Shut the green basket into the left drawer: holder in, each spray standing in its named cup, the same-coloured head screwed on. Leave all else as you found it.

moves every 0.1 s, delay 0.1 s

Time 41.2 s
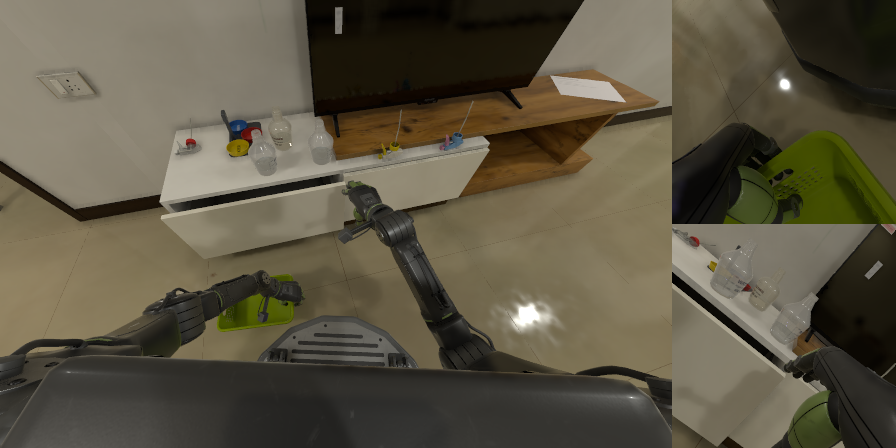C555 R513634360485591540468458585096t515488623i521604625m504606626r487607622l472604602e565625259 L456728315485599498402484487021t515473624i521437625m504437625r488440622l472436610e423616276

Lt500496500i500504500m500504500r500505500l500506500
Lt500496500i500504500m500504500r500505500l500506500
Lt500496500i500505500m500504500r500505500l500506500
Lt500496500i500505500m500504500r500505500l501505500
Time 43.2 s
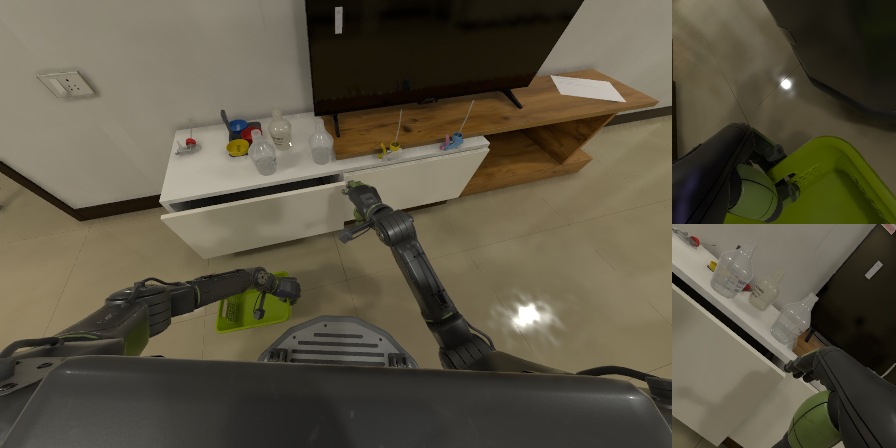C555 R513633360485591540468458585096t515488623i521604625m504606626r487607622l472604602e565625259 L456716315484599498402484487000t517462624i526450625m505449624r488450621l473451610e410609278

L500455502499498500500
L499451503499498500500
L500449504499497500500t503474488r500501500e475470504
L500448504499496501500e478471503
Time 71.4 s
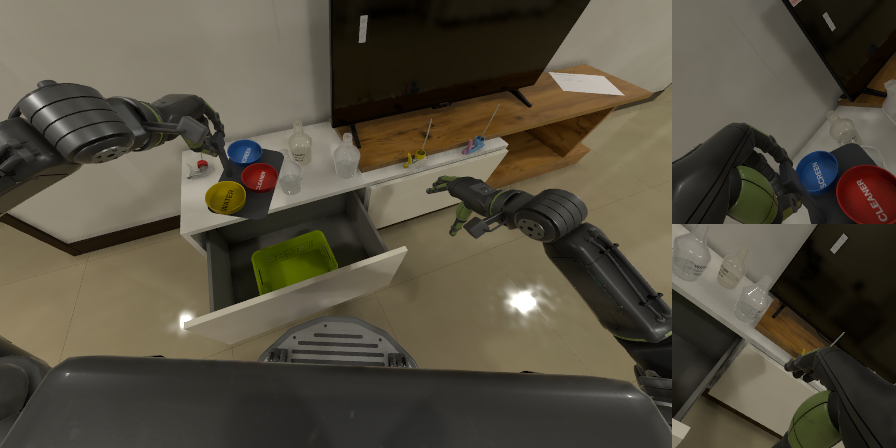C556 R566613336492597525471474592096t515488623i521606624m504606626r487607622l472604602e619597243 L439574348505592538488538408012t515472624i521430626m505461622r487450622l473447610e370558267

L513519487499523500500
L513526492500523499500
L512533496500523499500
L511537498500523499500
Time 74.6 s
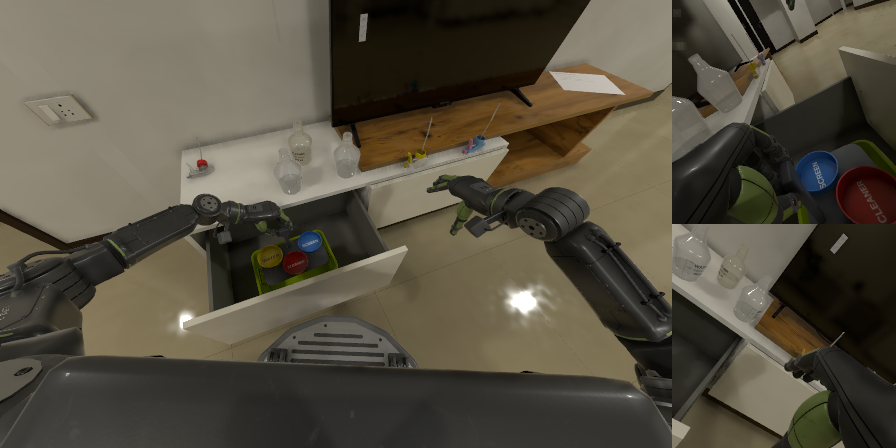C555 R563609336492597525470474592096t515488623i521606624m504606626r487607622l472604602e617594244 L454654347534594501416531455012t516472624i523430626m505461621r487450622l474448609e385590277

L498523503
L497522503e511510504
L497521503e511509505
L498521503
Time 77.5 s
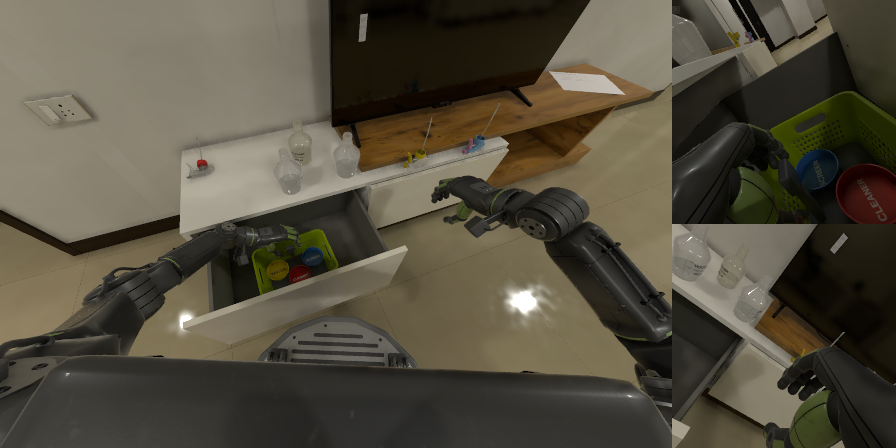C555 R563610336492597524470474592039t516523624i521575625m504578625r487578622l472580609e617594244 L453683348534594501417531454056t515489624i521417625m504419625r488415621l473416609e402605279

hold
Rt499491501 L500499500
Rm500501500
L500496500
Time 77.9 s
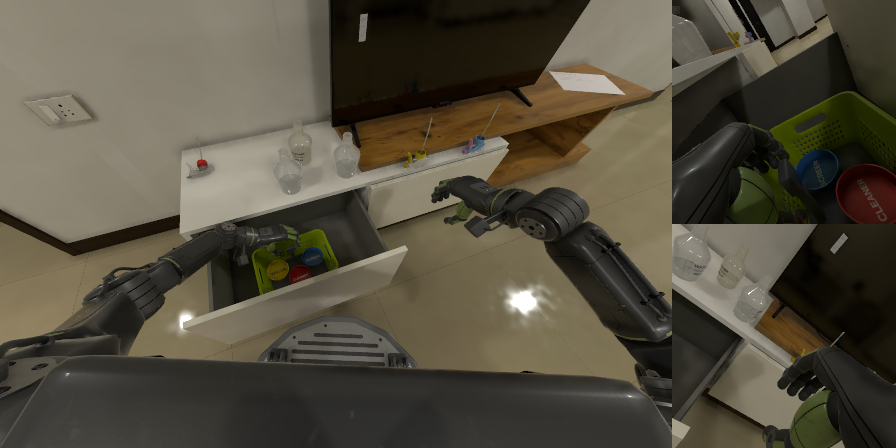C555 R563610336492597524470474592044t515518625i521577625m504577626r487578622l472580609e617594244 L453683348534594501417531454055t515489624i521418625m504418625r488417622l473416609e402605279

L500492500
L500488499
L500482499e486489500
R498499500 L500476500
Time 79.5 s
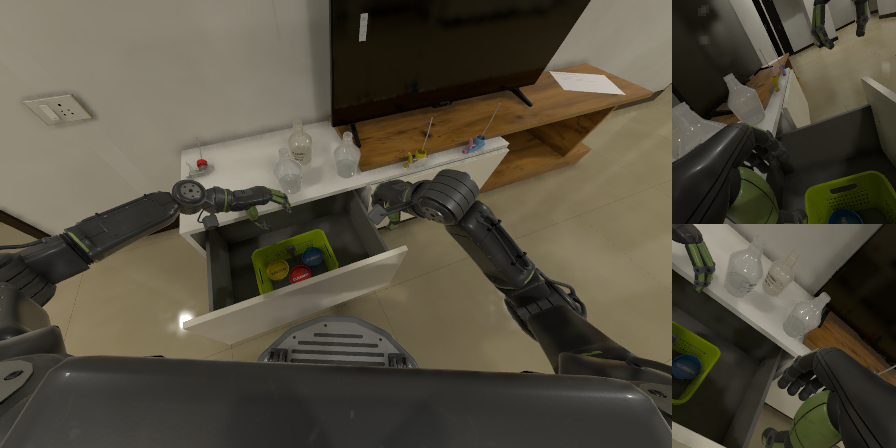C555 R524612331499600503469497595046t515516624i521577625m504577626r487578622l472580609e588607276 L453633347543590500426535442055t515489624i521418625m504418625r488417622l473416609e377578273

R490500499 L498496492490478483500
R496500499 L498497492490478483500
L499498491490477482500e497514471
L499499490490477482500e500520467
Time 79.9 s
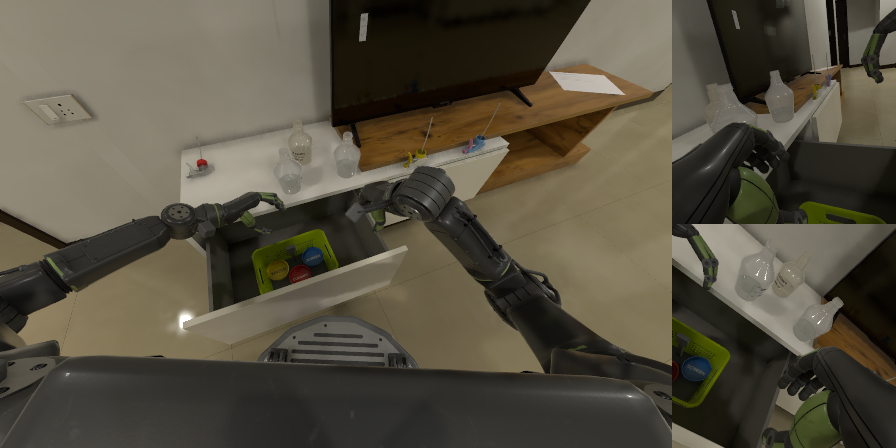C555 R518612330500600501469499595046t515516624i521577625m504577626r487578622l472580609e582607280 L453630343566575507465540415055t515489624i521418625m504418625r488417622l473416609e373582259

L499498490490478482500e503521467
L499498491490478482500
L499498491490478482500
L500499490490478482500e505514475
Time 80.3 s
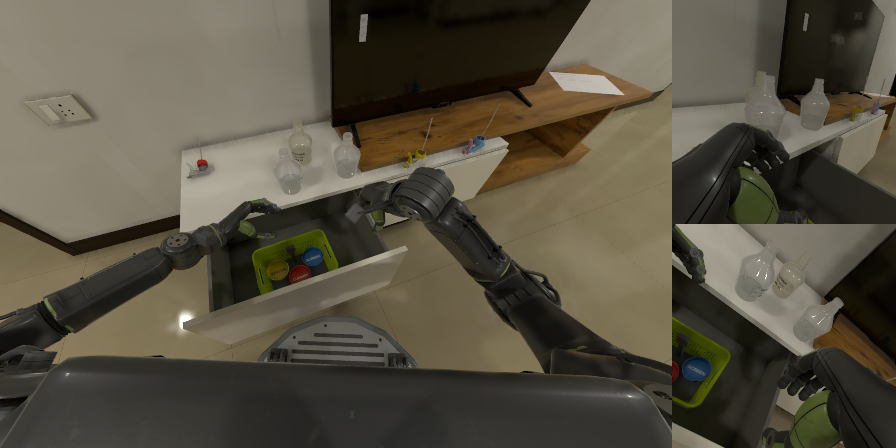C555 R518612330500600501469499595046t515516624i521577625m504577626r487578622l472580609e582607280 L453629340579556523506530405055t515489624i521418625m504418625r488417622l473416609e374591245

L501498490490477482500e506512479
L501497491491479483500e508513481
L501498492491481485500e509514483
L501499494493485489500
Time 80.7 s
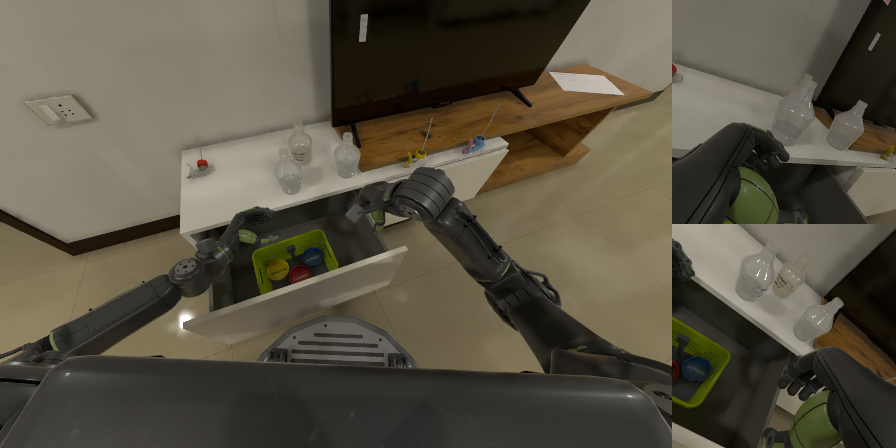C555 R518612330500600501469499595046t515516624i521577625m504577626r487578622l472580609e582607280 L453628336581539543542510410055t515489624i521418625m504418625r488417622l473416609e377596237

L501499495495491493500
L501499498498495496500
hold
R501499500499500500500
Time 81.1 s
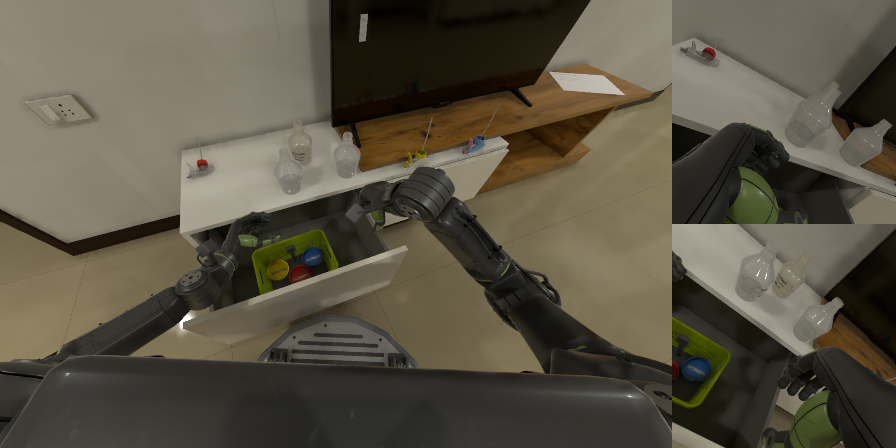C555 R518612330500600501469499595046t515516624i521577625m504577626r487578622l472580609e582607280 L453627335579534551554500416055t515489624i521418625m504418625r488417622l473416609e379598235

hold
hold
R500500501
hold
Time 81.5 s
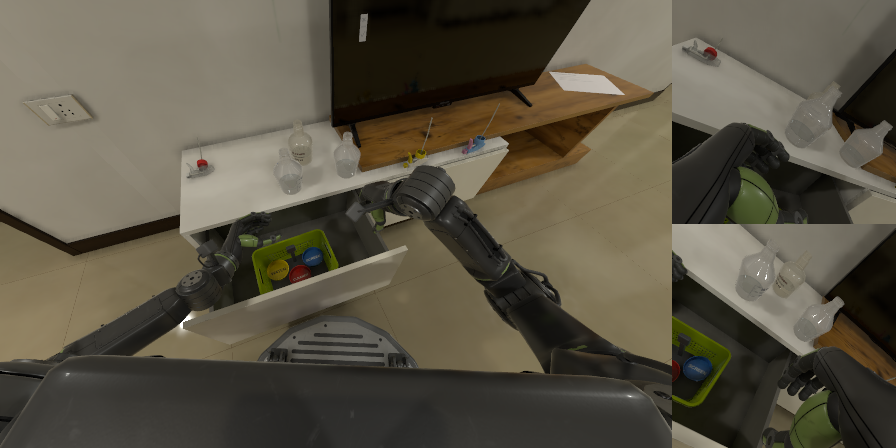C555 R518612330500600500469500595046t515516624i521577625m504577626r487578622l472580609e582607280 L453627335579534551554500416055t515489624i521418625m504418625r488417622l473416609e379598235

L501500501
hold
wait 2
R501498500 L501498500
R501494500e501494499 L501494500e500494500
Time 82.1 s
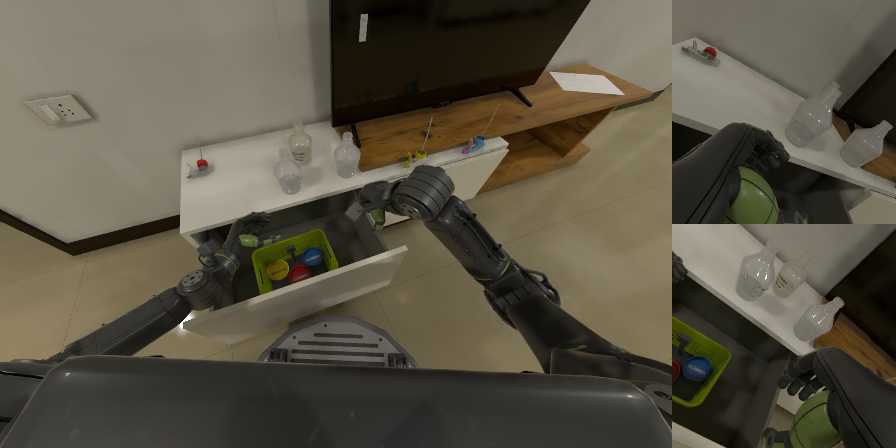C555 R518612331500600500469500595046t515516624i521577625m504577626r487578622l472580609e582607281 L453627335579534551554500416055t515489624i521418625m504418625r488417622l473416609e379598235

R500488500e501488499 L501488500e500488500
R500483500e501483499 L500482500e500483499
R501478500e500480501 L500477500e499479501
R501474500e499478502 L500474500e497476502
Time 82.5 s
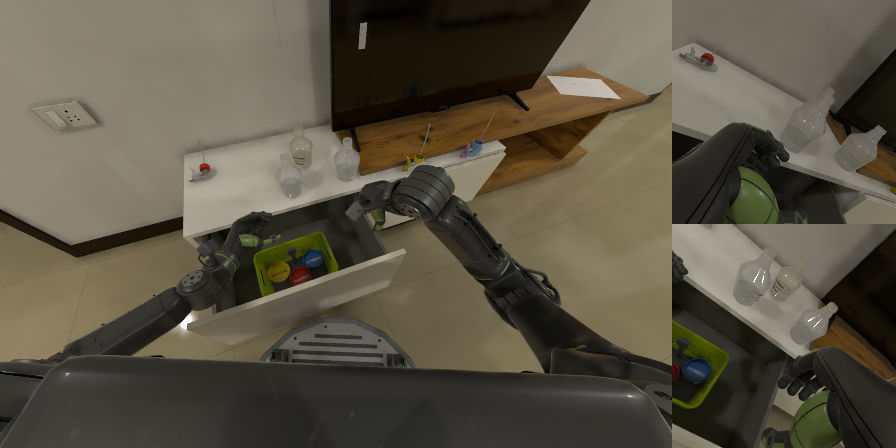C555 R520609329500600500469500595046t515516624i521577625m504577626r487578622l472580609e584605280 L455624334579534551554500416055t515489624i521418625m504418625r488417622l473416609e381596234

R500475500e499478502 L501475500e498477502
R500478501e500479500 L501478500e500479501
R500480500e501480499 L500479501e500480500
R501479500e501480499 L500479501e500480500
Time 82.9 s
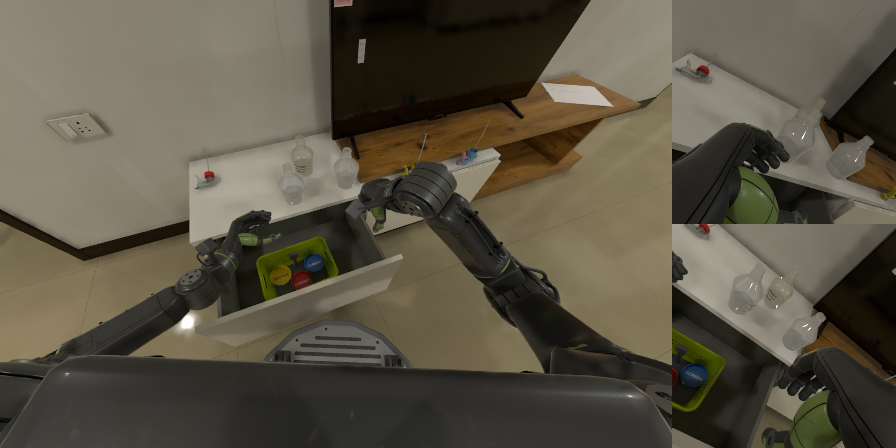C555 R519606337500600500469500595046t515516624i521577625m504577626r487578622l472580609e584602288 L454622341579534551555500416055t515489624i521418625m504418625r488417622l473416609e380593241

R501479500e500480500 L501479500e500480500
R500480500e501480499 L501480500e501480499
R500479500e501479499 L500479500e500479500
R501479501e501479499 L500479500e500479500
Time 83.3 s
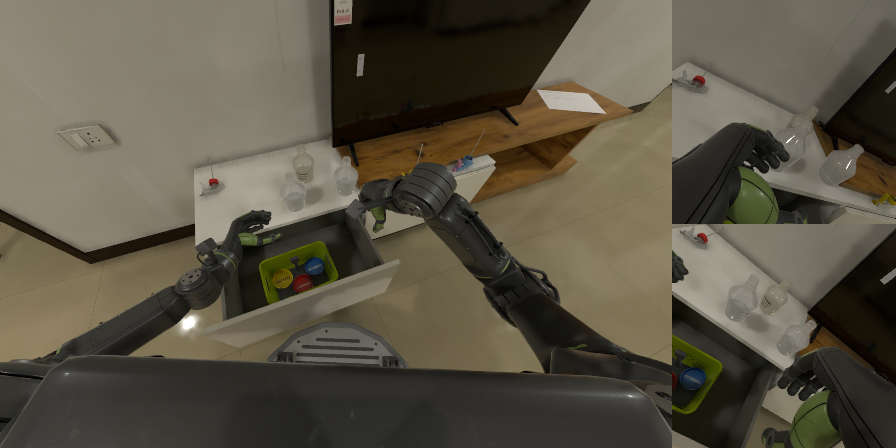C556 R526609331500600500469500595046t515516624i521577625m504577626r487578622l472580609e590605282 L461625335579534551555500416055t515489624i521418625m504418625r488417622l473416609e387596235

R501479501e500479499 L501479500e500479500
R501478500e500479499 L501478500e500479500
R500478500e500479500 L500478500e500479500
R500480500e501480500 L500479500e500480499
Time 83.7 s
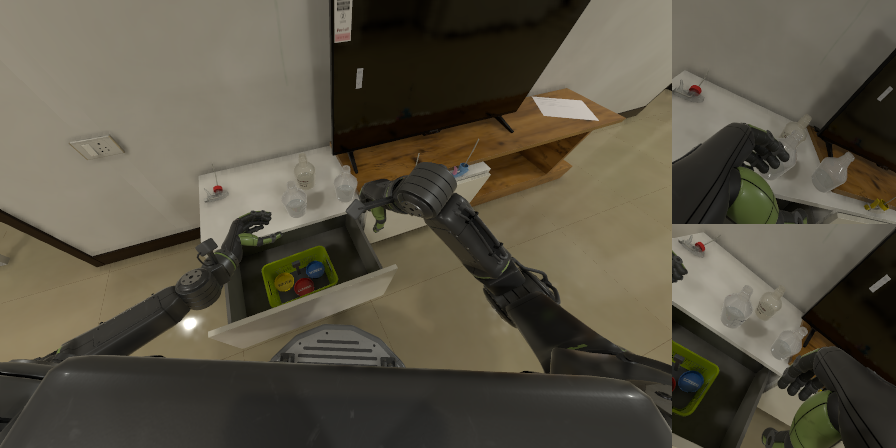C555 R521609332500600500468500595046t515516624i521577625m504577626r487578622l472580609e585605283 L456624336578534552555500417055t515489624i521418625m504418625r488417622l473416609e382596235

R500482500e501481498 L501482500e502482499
R501487500e502484496 L501487500e504486498
R501494500e502491497 L500494500e503493498
L500498500e501499499
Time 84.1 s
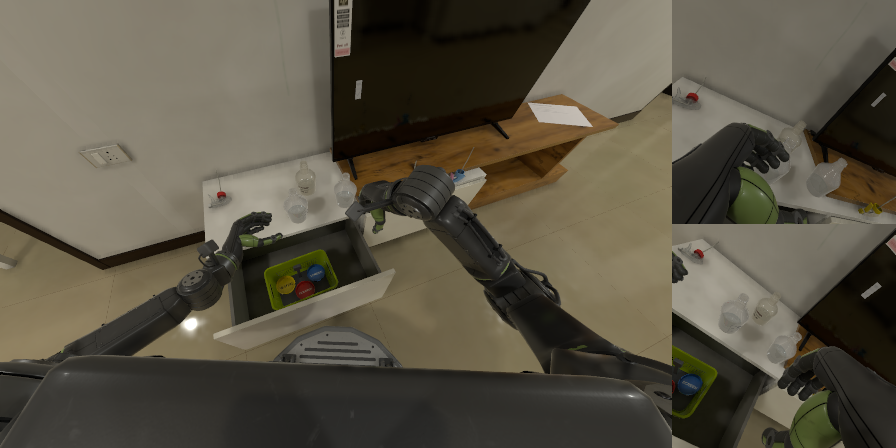C556 R520608334500600500469500595046t515516624i521577625m504577626r487578622l472580609e585604284 L455624338579534551555500416055t515489624i521418625m504418625r488417622l473416609e382595238

hold
L501498500
hold
hold
B501497501
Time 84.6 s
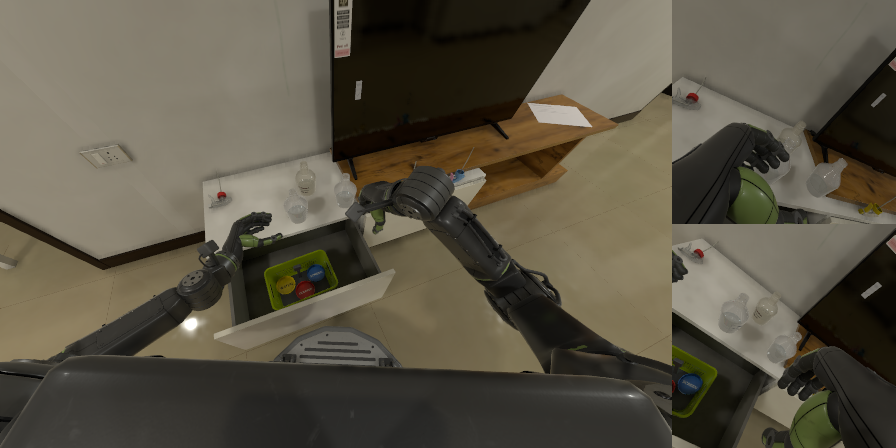C556 R520609334500600500469500595046t515516624i521577625m504577626r487578622l472580609e585604284 L455624338579534551555500416055t515489624i521418625m504418625r488417622l473416609e382595238

B503489503
B506479506
B510470508
B513461510
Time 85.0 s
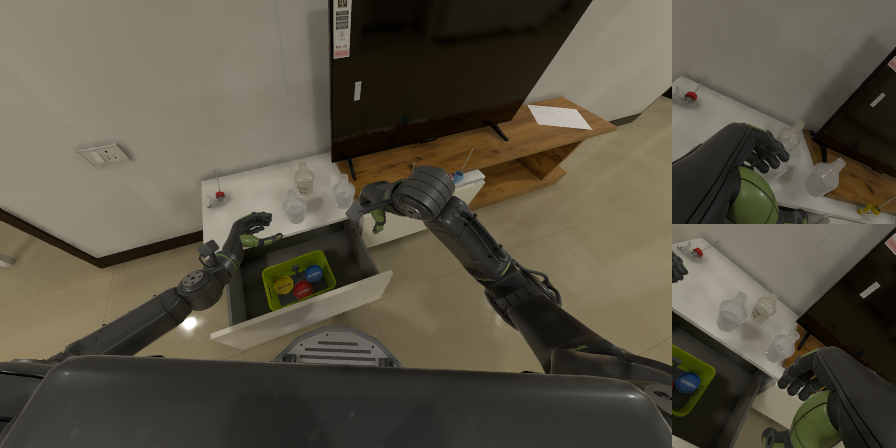C556 R522609334500600500469500595046t515516624i521577625m504577626r487578622l472580609e588604285 L457624338579534552555500416055t515489624i521418625m504418625r488417622l473416609e385595238

B515453513
B517447515
B519443516
B520439517
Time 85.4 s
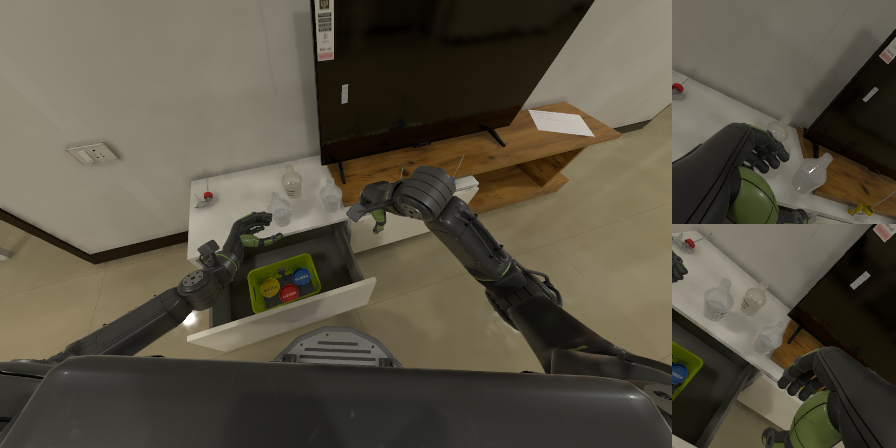C554 R529609333500600500467500594046t515516624i521577625m504577626r487578622l472580609e598604286 L464624336578534553556500417055t515489624i521418625m504418625r488417622l473416609e396596235

B521437517
B521437517
B521437517
B519440517
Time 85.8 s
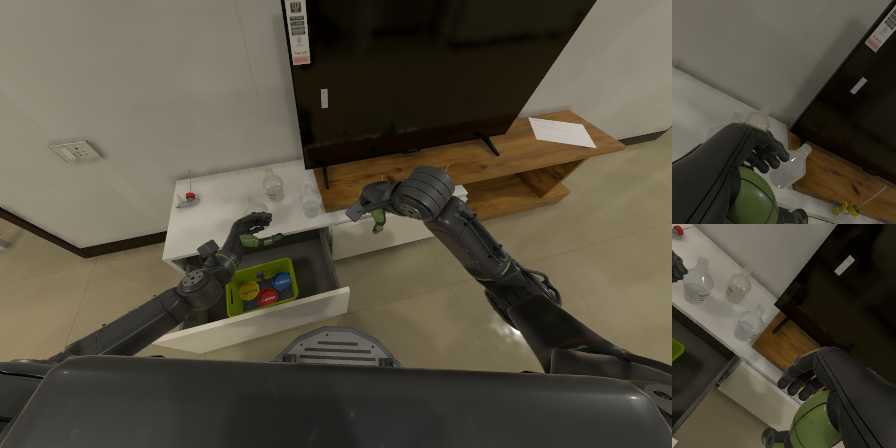C555 R524613333500600500468500595046t515516624i521577625m504577626r487578622l472580609e589608284 L459628337578534552555500417055t515489624i521418625m504418625r488417622l473416609e386599236

B518444516
B517448515
B515455512
B512463510
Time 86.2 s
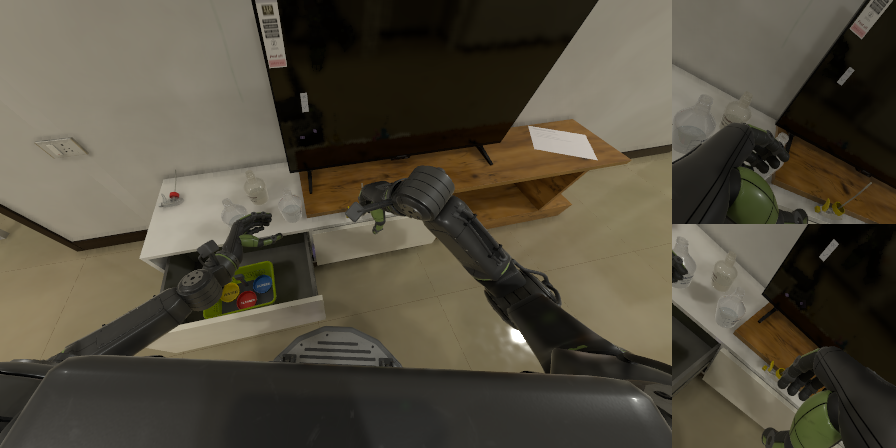C555 R523611336500600500469500595046t515516624i521577625m504577626r487578622l472580609e589606287 L458626340579534551555500416055t515489624i521418625m504418625r488417622l473416609e386598240

B509471508
B506480506
B503490503
hold
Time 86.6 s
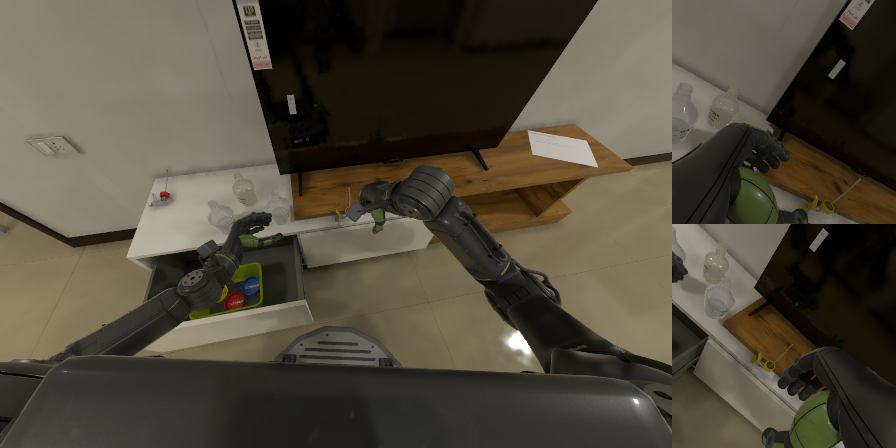C556 R522612331500600500469500595046t515516624i521577625m504577626r487578622l472580609e586607281 L457627335579534551555500416055t515489624i521418625m504418625r488417622l473416609e383598235

hold
hold
hold
hold
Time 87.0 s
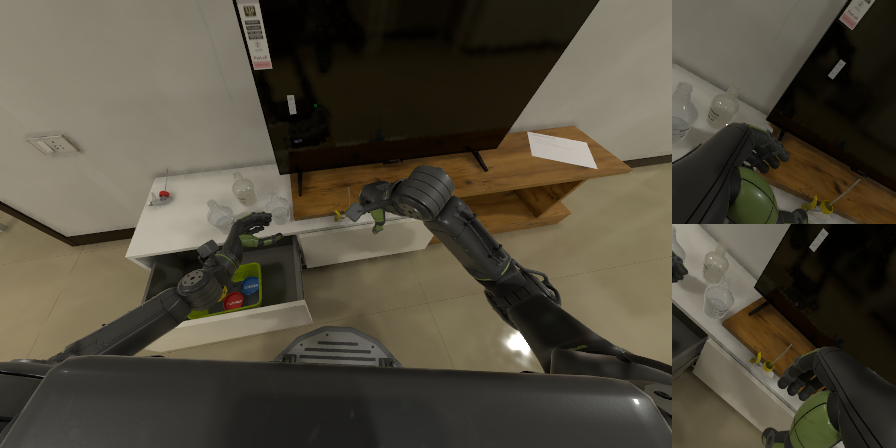C555 R522612331500600500469500595046t515516624i521577625m504577626r487578622l472580609e587607281 L457627335579534551554500416055t515489624i521418625m504418625r488417622l473416609e384598235

L503499501502501503500t500493500i500507500m500507500r500507500l500508500
L505500501505502507500t500488500i500512500m500512500r500512500l500513500
L508501502508503512500t500488500i500512500m500512500r500512500l500513500
L512501502511505516500t500491500i500505500m500506500r500506500l500505500
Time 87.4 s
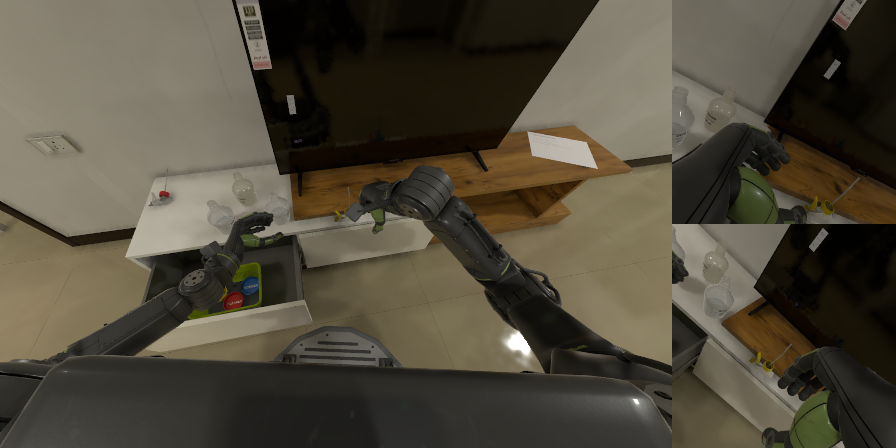C555 R522612331500600500469500595046t515516624i521577625m504577626r487578622l472580609e586607281 L458628335577537551552508415039t515481624i521427625m504427626r488426622l473426609e385600236

L515501503515506521500t500498500i500504500m500504500r500504500l500503500
L517502503517507524500t500498500l500501500
L518501503517507524500t501498500
L518502503517507525500t501490498i500506499m500503499
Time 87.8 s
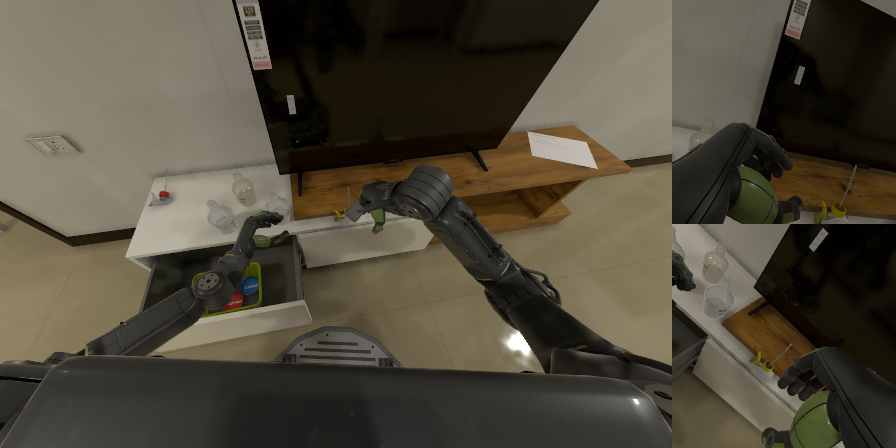C555 R522612331500600500469500595046t515516624i521577625m504577626r487578622l472580609e586607281 L464629337568549554536542417028t515475624i521432625m504432626r488431622l473430609e389605238

L518502503517507525500t500498500i500502500m500501500
L518503503517507524500t500501500i500499500m500499500
L519503502517508524500m500499500
L518503502517508525500m500499500e509508508
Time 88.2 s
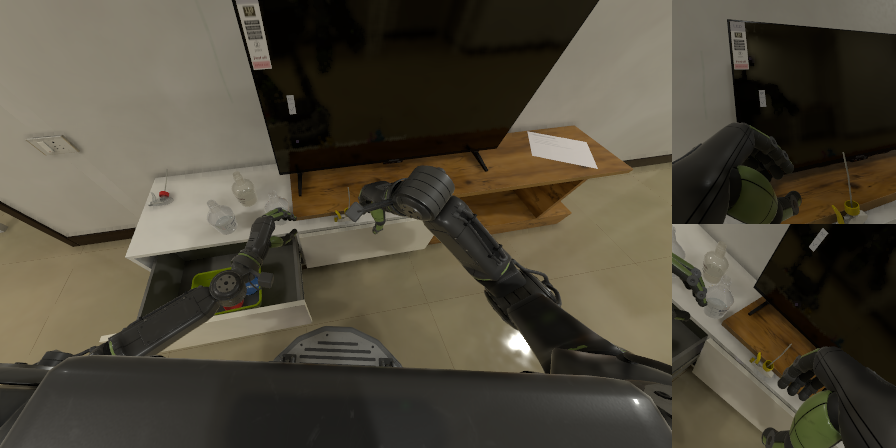C555 R522612331500600500469500595046t515516624i521577625m504577626r487578622l472580609e586607281 L471630338556557560510568427022t515472624i521435625m504434625r488432622l473430609e391607241

L517502503517507524500e509507508
L518504502517507524500e508505511
L519505503518507525500
L520508503517508525500
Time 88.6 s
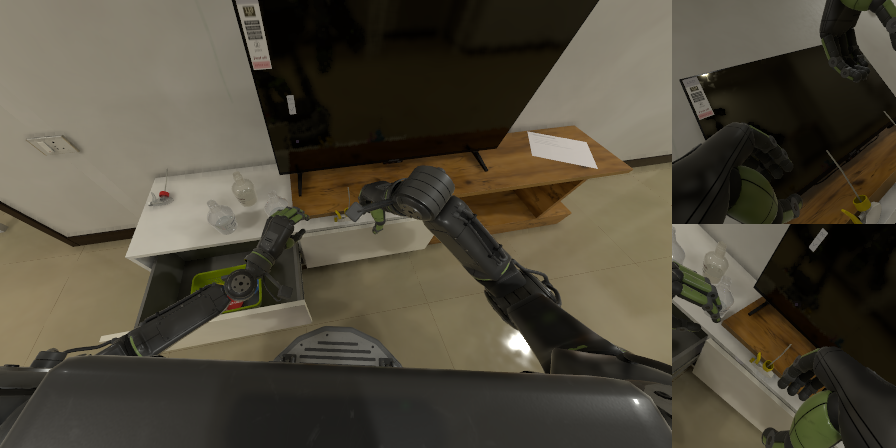C555 R522612331500600500469500595046t515516624i521577625m504577626r487578622l472580609e586607281 L479633340539558572470581451026t515474624i521433625m504433625r488432622l473430609e396611247

L521510503517508524500
L522512503517507524500
L523514503517507524500
L523514503517507524500
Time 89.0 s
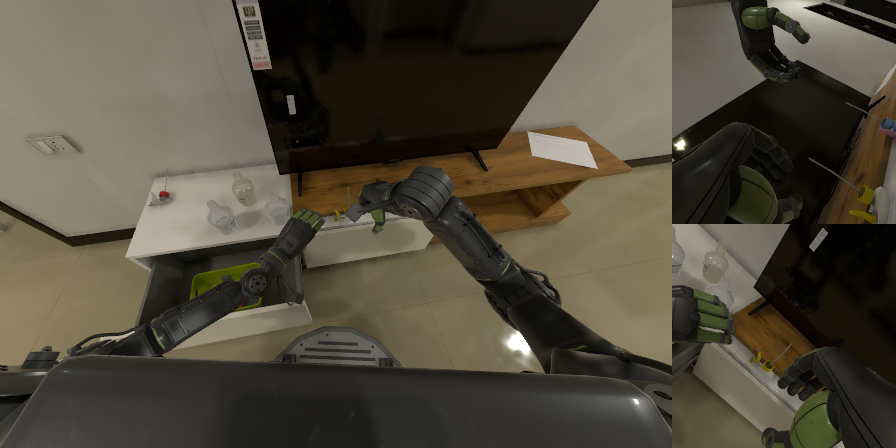C555 R522612331500600500469500595046t515516624i521577625m504577626r487578622l472580609e586607281 L486637342528552581440575473026t515474624i521433625m504433625r488432622l473430609e400613251

L523515504517507525500
L523515504516507524500
L523516504517508524500
L522516505517508524500
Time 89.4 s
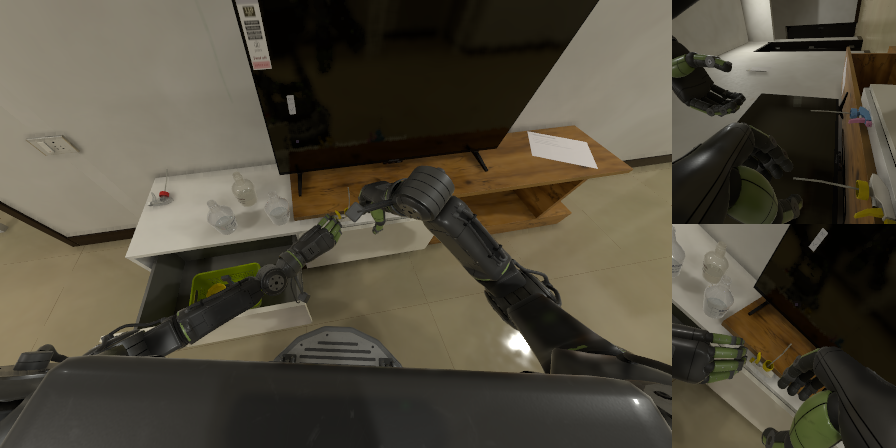C555 R522612331500600500469500595046t515516624i521577625m504577626r487578622l472580609e586607281 L497644344520537591412547501026t515474624i521433625m504433625r488432622l473430609e409617258

L520517511515506522500
L518518517512505518500
L515520526509504514500e515492538
L511521534507503511500e517486546
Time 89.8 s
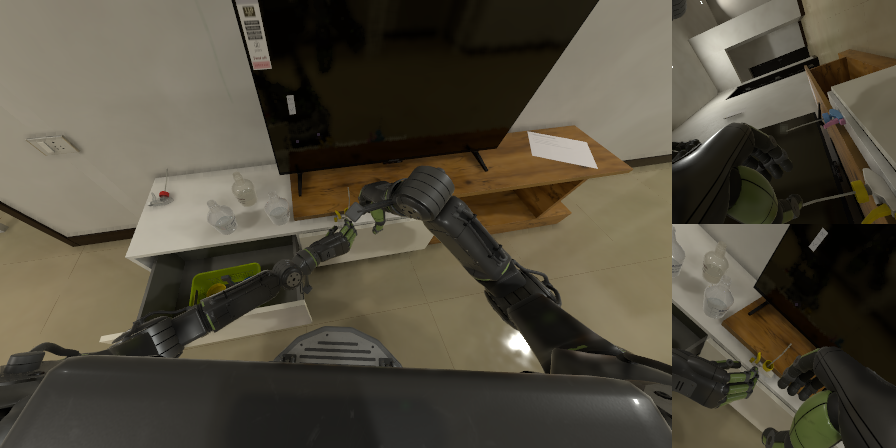C555 R522612331500600500469500595046t515516624i521577625m504577626r487578622l472580609e586607281 L505651349519524595403519515026t515474624i521433625m504433625r488432622l473430609e415619264

L508519536505502508500
L507516532503502505500
L505512523502501504500
L502507515501501503500
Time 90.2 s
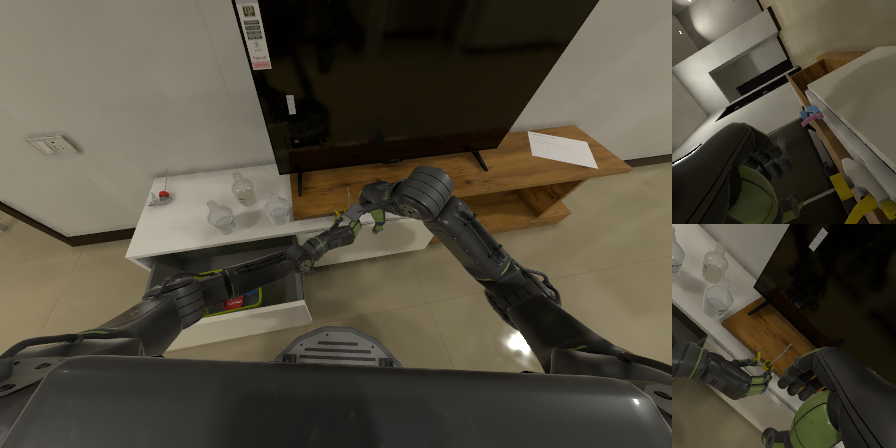C556 R522612331500600500469500595046t515516624i521577625m504577626r487578622l472580609e586607280 L509659363520518596402505520026t515474624i521433625m504433625r488432622l473430609e424613281

L501503506
hold
hold
hold
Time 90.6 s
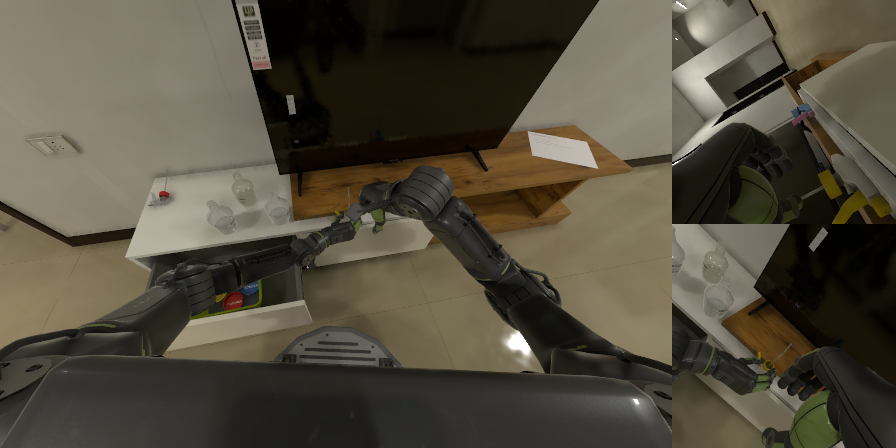C556 R522612331500600500469500595046t515516624i521577625m504577626r487578622l472580609e586607280 L510661367521517596402502521026t515474624i521433625m504433625r488432622l473430609e427611286

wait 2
L499499498
hold
L499499499
hold
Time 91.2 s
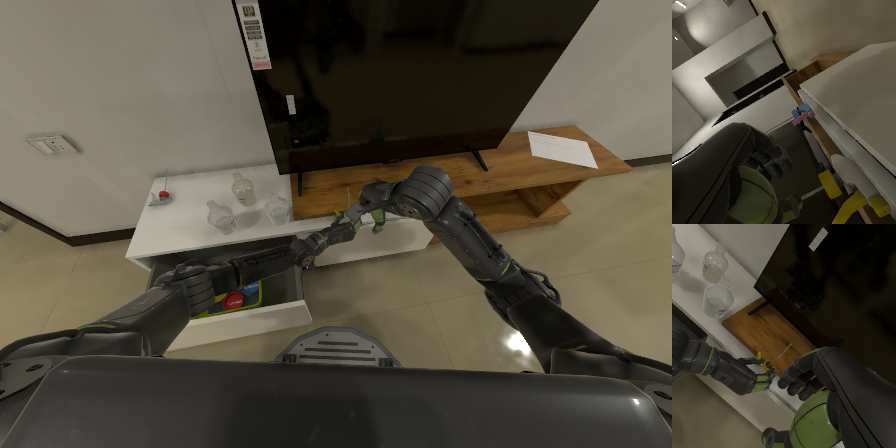C556 R522612331500600500469500595046t515516624i521577625m504577626r487578622l472580609e586607280 L510661367521518596402502521026t515474624i521433625m504433625r488432622l473430609e427611285

hold
L500499503500499500500
L501500506
L502501511500498501500
L503501514500498501500
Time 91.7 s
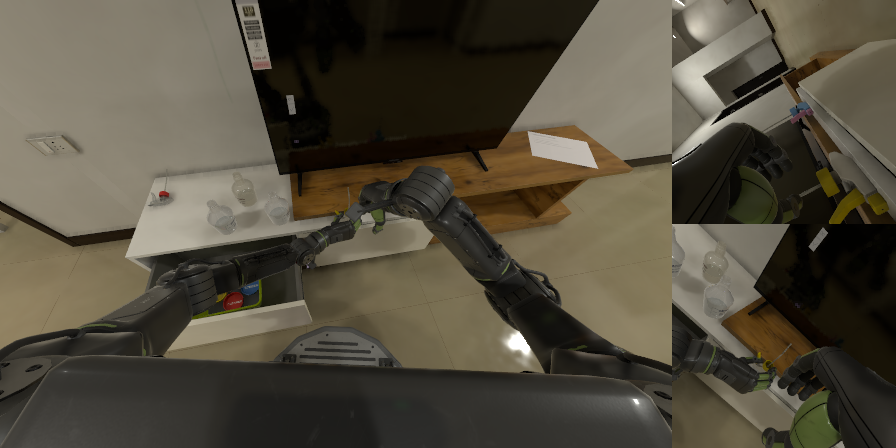C556 R522612331500600500469500595046t515516624i521577625m504577626r487578622l472580609e586607280 L510661369520518596402502520026t515474624i521433625m504433625r488432622l473430609e428611286

L503502517500498501500
L504503518
L503502516500499500500
L502501513
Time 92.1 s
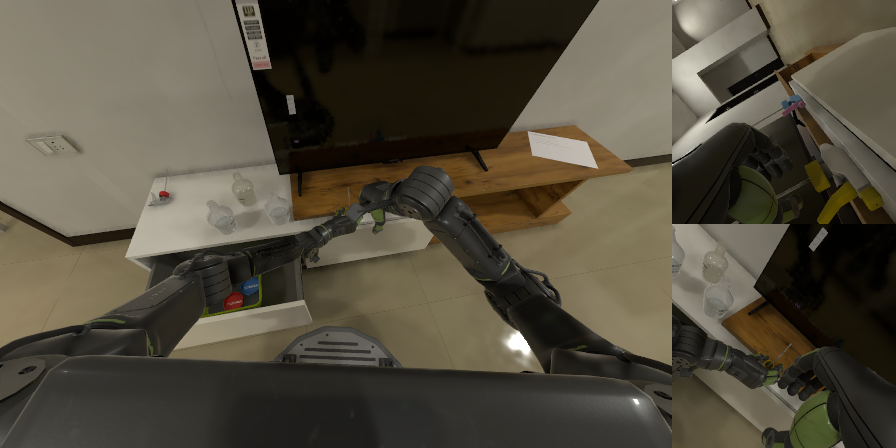C556 R522612331500600500469500595046t515516624i521577625m504577626r487578622l472580609e586607280 L511663377517518597401501517026t515474624i521433625m504433625r488432622l473430609e435609290

L501500508
L501499505
hold
hold
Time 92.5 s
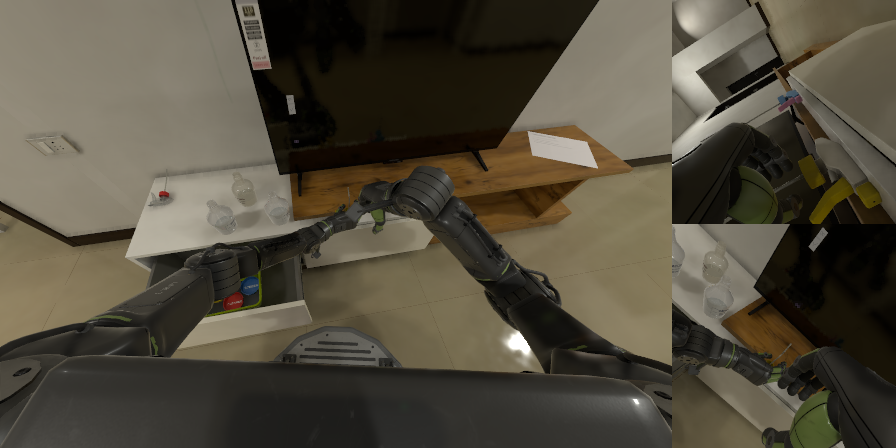C556 R522612331500600500469500595046t515516624i521577625m504577626r487578622l472580609e586607280 L512663380517518597401501517026t515474624i521433625m504433625r488432622l473430609e440607293

hold
Lt500496500i500504500m500505500r500506500l500505500
hold
Li500505500m500505500r500506500l500505500
Lt500497500i500505500m500505500r500506500l500505500
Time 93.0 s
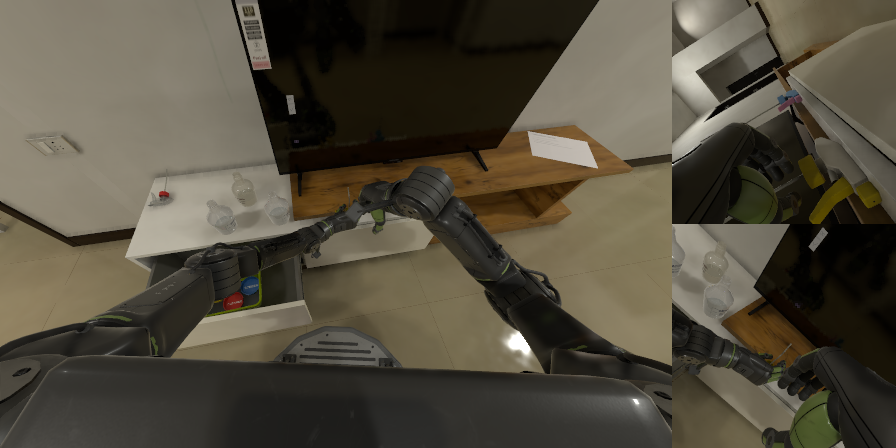C556 R522612331500600500469500595046t515516624i521577625m504577626r487578622l472580609e586607280 L512663380517518597401501517019t515470624i521436625m504437625r488437622l473434609e440607293

Lt500497500i500505500m500505500r500506500l500505500
Li500505500m500505500r500506499l500505500
Lt500497500i500505500m500505500r500506499l500505500
Lt500497500i500505500m500505500r500506500l500505500
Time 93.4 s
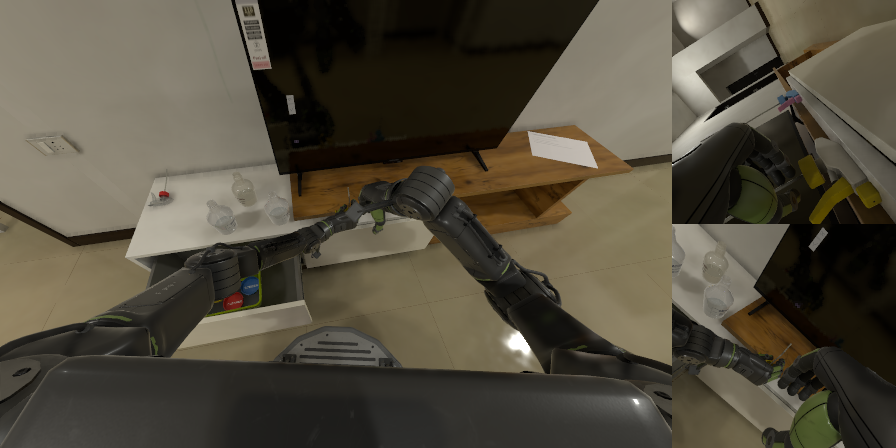C556 R522612331500600500469500595046t515516624i521577625m504577626r487578622l472580609e586607280 L512663380517518597401501517010t515468624i521442625m504443625r488444622l473440609e440607293

Lt500496500i500505500m500505500l500505500
Lt499496500i500505500m500505500l500505500
Lt499496501i500504500l500503500
Lt500496501
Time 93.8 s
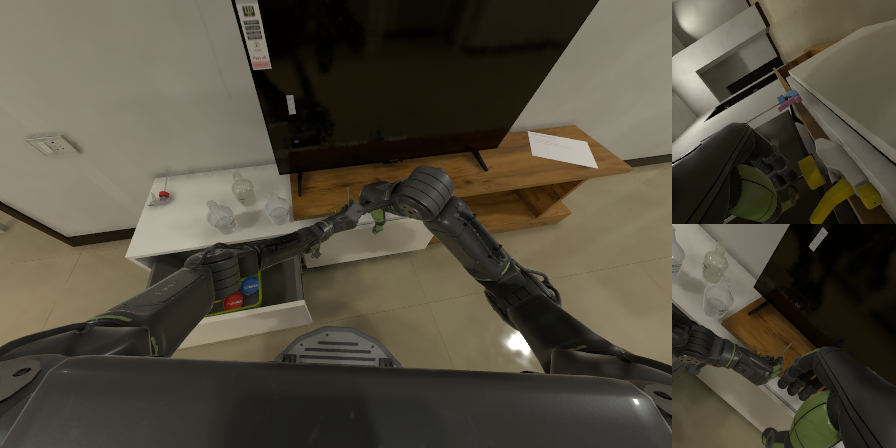C556 R522612331500600500469500595046t515516624i521577625m504577626r487578622l472580609e586607280 L512663380517518597401501517001t515464624i521447626m504449626r488449622l473446609e440607293

Lt501496499i500503499m500501499r500504500l500504500
Lt502488495i499507497m500503498
Lt502482492i499511495m500505497
Lt502481492r500504498
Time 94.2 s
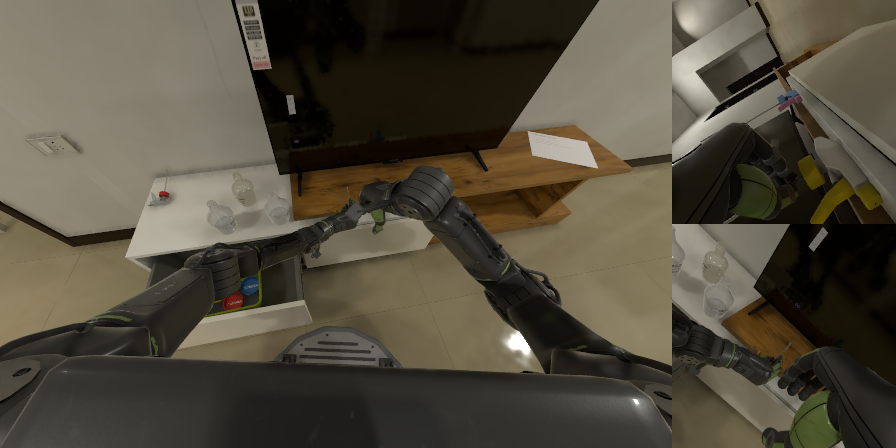C556 R522612331500600500469500595046t515516624i521577625m504577626r487578622l472580609e586607280 L512663380517518597401501517000t516461624i521450625m504451624r488451623l472450610e440607293

L500498499i499511496m501505498l501502499
L500496498i499510496m501504499r501504498
L500492495r501503499
L501487492499500499500t501483493i499511495m500502499
